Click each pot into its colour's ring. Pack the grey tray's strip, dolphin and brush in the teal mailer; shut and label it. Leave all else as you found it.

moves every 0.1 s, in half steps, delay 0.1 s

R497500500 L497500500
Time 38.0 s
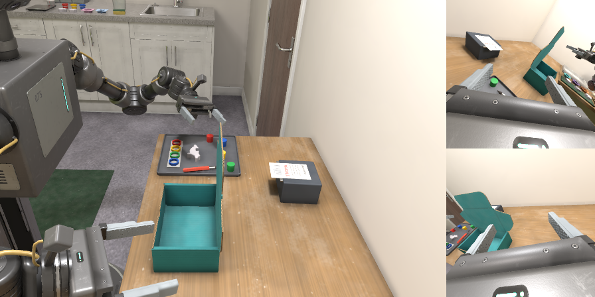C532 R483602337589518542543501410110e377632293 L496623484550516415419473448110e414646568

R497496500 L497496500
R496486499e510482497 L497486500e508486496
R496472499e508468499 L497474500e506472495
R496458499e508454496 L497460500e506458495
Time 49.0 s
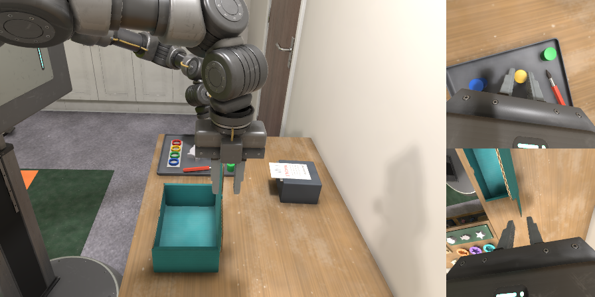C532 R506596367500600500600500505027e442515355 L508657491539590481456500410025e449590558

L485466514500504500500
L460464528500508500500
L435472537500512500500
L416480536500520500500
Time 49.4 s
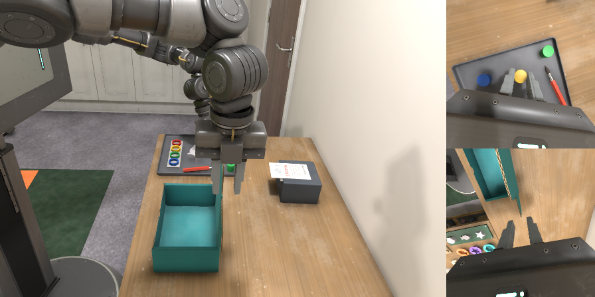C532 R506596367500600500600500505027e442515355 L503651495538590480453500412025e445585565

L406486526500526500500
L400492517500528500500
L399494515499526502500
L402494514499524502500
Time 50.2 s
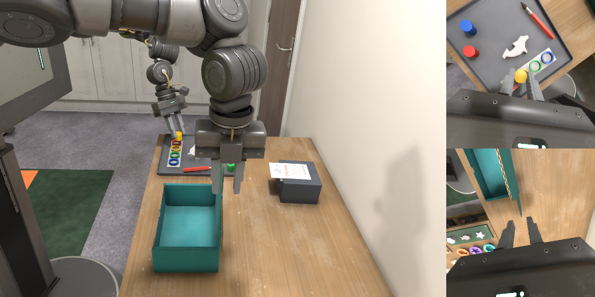C532 R506595368500600500600500505027e442515355 L466646502530590469428500431025e425573583

L492502501
hold
hold
hold
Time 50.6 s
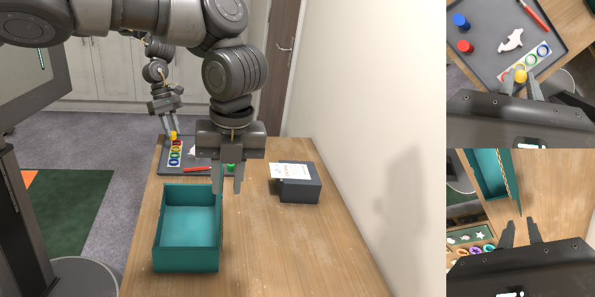C532 R506596368500600500600500505027e442515355 L465646503529590468427499432025e425572584

hold
L496502502
L498504503
hold
hold
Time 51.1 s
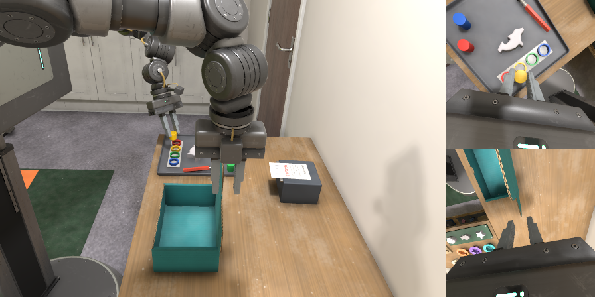C532 R506596368500600500600500505027e442515355 L465646503529590468427499432025e424572584

hold
L505516489
L513530482
L512536486501500498500
L507534493
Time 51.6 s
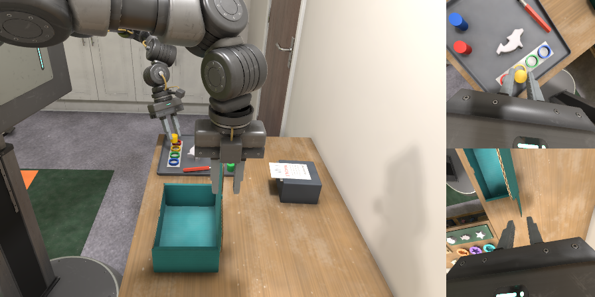C532 R506596367500600500600500505027e442515355 L466650501529590468427500432025e426577581

L501532496
L496532499
L497532500
L496534502
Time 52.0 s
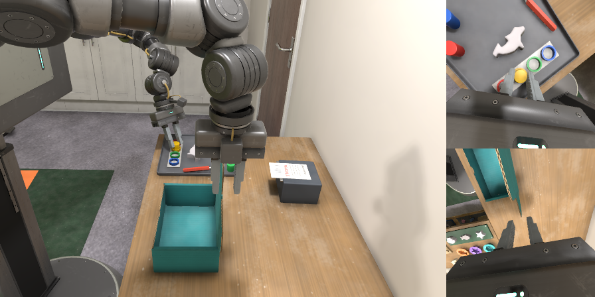C532 R506595367500600500600500505027e442515355 L467656500530590468427500432025e425580581

L498536503
L498532503
L496516502
L496502502502500504500
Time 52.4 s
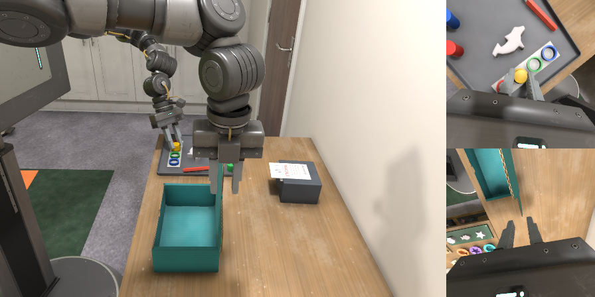C532 R505595367500600500600500505027e442515355 L467656500531589468427501432025e425580581

L496488502
L496478502
L497480500
hold
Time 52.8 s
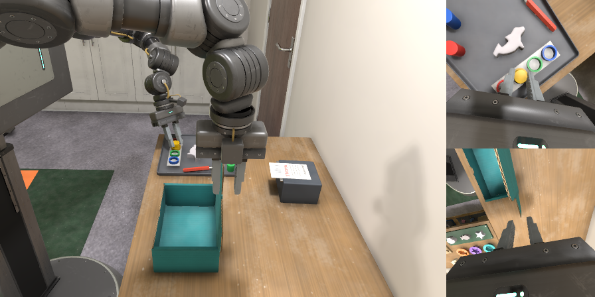C532 R506596368500600500600500505027e442515355 L467653500530590468427500432025e426579581

hold
hold
L499502502
hold
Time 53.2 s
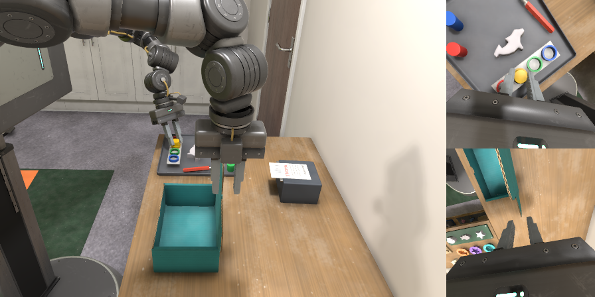C532 R506596368500600500600500505027e442515355 L467653500530590468427500432025e426578581

hold
L497514500
L497526500500500500511
L497522500
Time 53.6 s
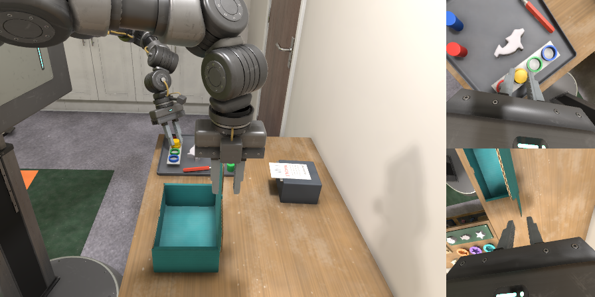C532 R506596367500600500600500505027e442515355 L467655500530590468427500432025e426580581

hold
hold
hold
hold
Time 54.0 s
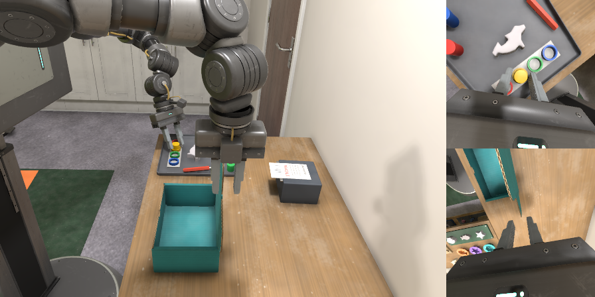C532 R506596367500600500600500505027e442515355 L467656500530590468427500432036e426580581

L493480507500498500500
L492456514500494500509
L505436521500482500500
L521430522500470503500
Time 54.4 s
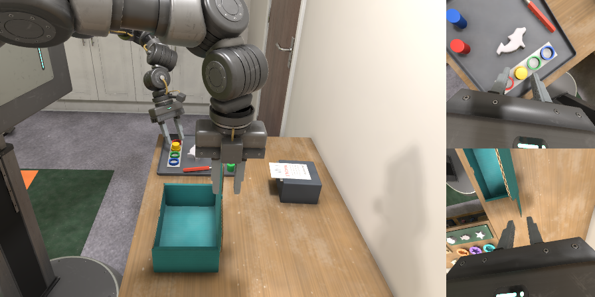C532 R506596368500600500600500505027e442515355 L467648502531590470431500428045e426575582

L540452530502466504500
L556480539502464501500
L559504544502462501500
L557514545501462498500
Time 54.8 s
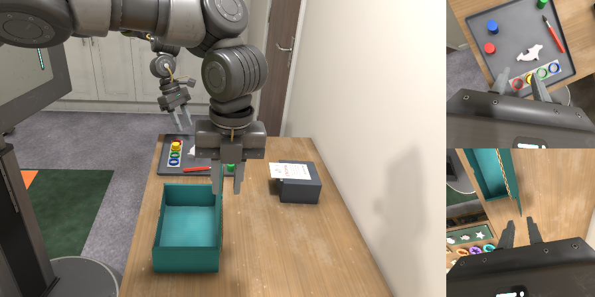C532 R506596367500600500600500505027e442515355 L477642510536591480452500412045e429572581

L558520546501464498500
L561524545501466498500
L551522539500472500500
L538518529501478498500
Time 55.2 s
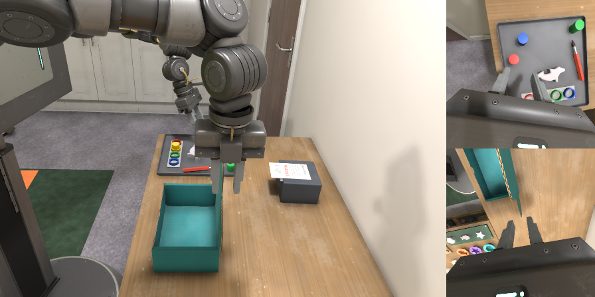C532 R506596367500600500600500505027e442515355 L490646519540591489474500403045e430575580

L518510515
L504504505
L497500500498500499500
hold
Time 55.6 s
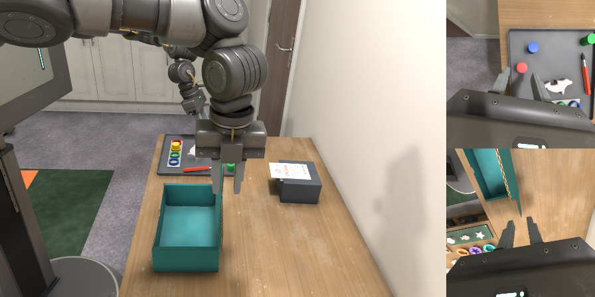C532 R506596368500600500600500505027e442515355 L492647521541591491479500402045e431575580

hold
L504512498
L509526494e517520483
L513534492e519524479
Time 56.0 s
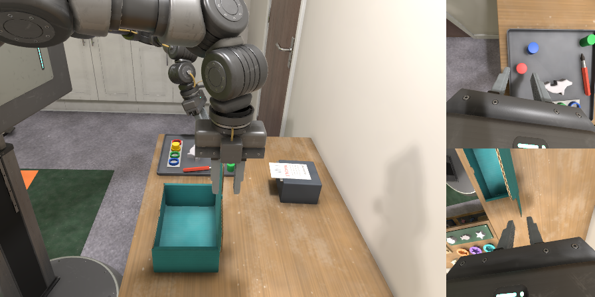C532 R506596368500600500600500505027e442515355 L494650520541591491479500402045e431577579

L515534493e518524481
L512532496
L508526499
L503514500
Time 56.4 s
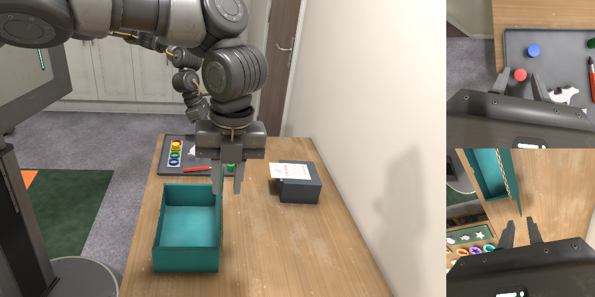C532 R506596367500600500600500505027e442515355 L497656519541591491479500402045e433580577

hold
hold
L497500500500500500460
L499500502500500500460
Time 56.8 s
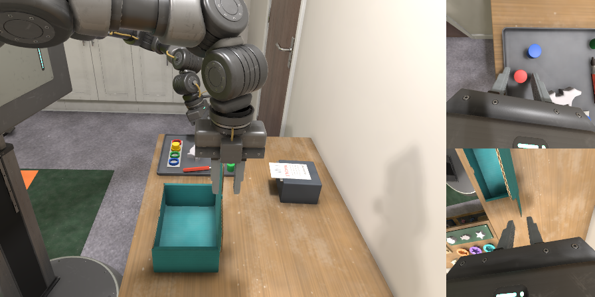C532 R506596367500600500600500505027e442515355 L497657519541591491479500402040e433580577

L499500502500500500460
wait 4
L498502499
L500500497
hold
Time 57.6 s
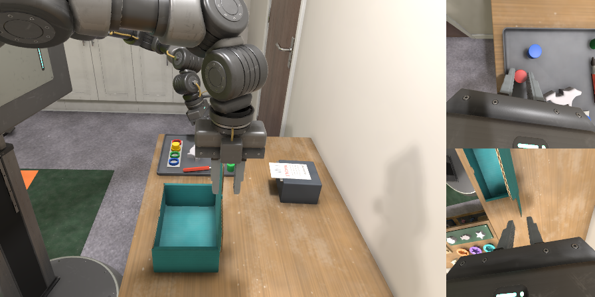C532 R506596368500600500600500505027e442515355 L497657519541591491479500402025e433580577

hold
hold
L491484499500502500500
L480470498500508500500
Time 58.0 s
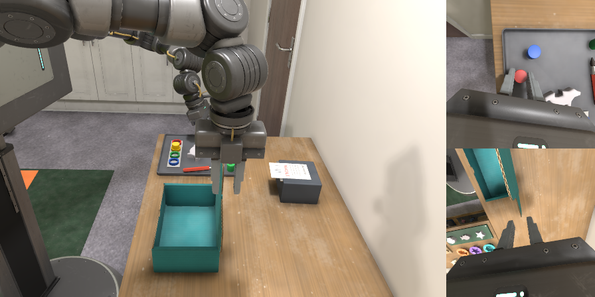C532 R506596368500600500600500505027e442515355 L497655519541591491479500402025e433580577

L462470495501520498500
L444480490500530500500
L433486487500534500500
L430488488500536500500
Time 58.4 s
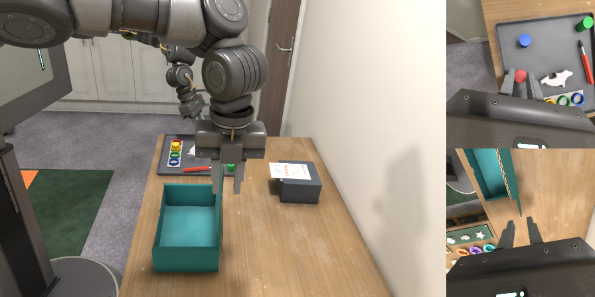C532 R506596367500600500600500505027e442515355 L487650517539591484461501408025e428574582

L430488488500536500500
L430488488499536502500
L432490489499536502500
L435490488500534500500
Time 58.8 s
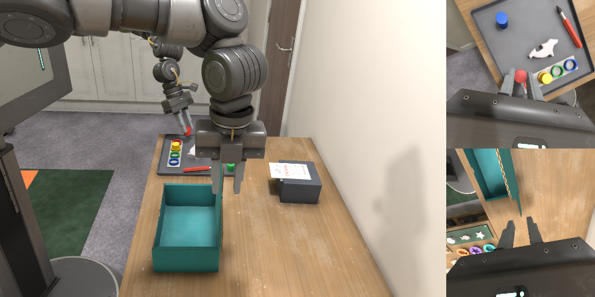C532 R506596367500600500600500505027e442515355 L472647514533591474438500421025e421567586

L447492492500528500500
L462494495498520499500
L480498498
L491500499500504500500
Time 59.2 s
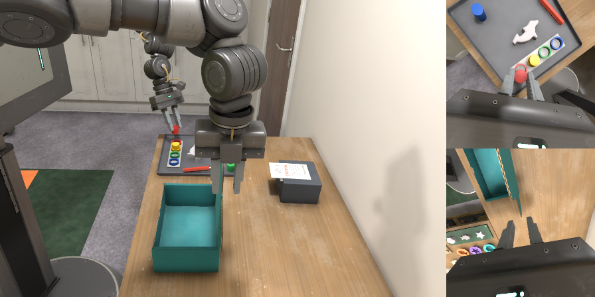C532 R506596368500600500600500505027e442515355 L464646513530590469427501432025e417562588

hold
hold
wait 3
L498504503
hold
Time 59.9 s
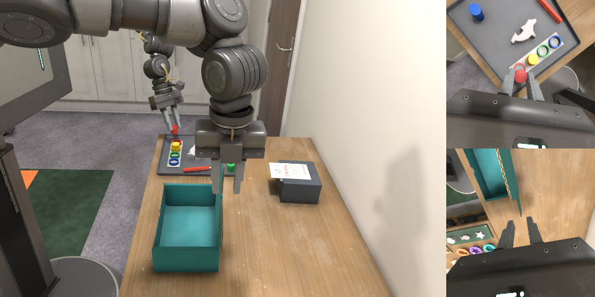C532 R506596368500600500600500505027e442515355 L464646513529591469427501432025e417563588

hold
hold
L506516492
L512532484499500502500
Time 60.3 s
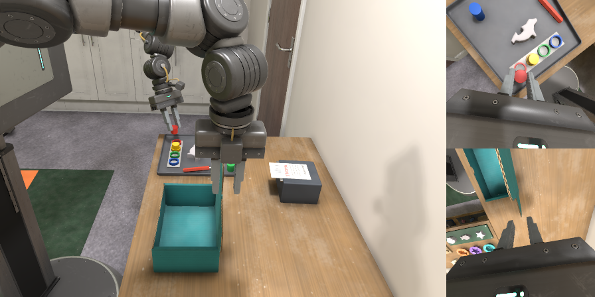C532 R506596368500600500600500505027e442515355 L465646513529591470427501432025e418564588

L510538485
L505534493
L501532498
L498532499
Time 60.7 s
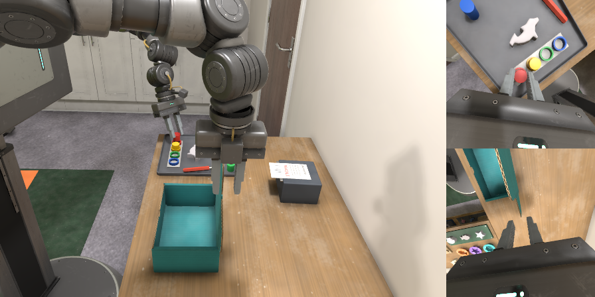C532 R506596368500600500600500505027e442515355 L467653510528591469427499432025e420570586

L497532500
L496532502
L496534502
L497530500
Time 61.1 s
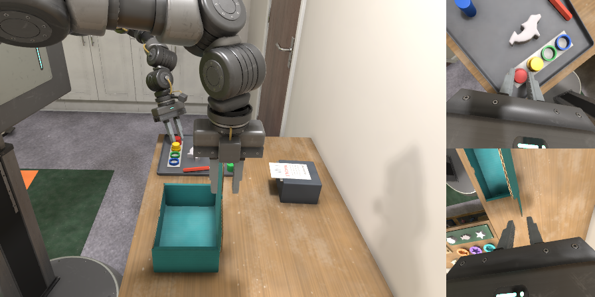C532 R505595367500600500600500505027e442515355 L467656510530590468427501432025e420571586

L496516502
L496500502
L496488502
L497478500
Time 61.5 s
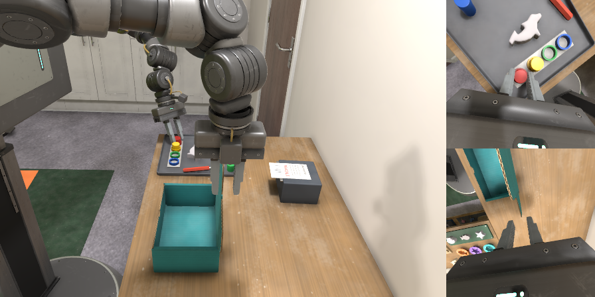C532 R506596367500600500600500505027e442515355 L467656510528591469427500432025e420571586

L497480500
hold
L497500500
hold
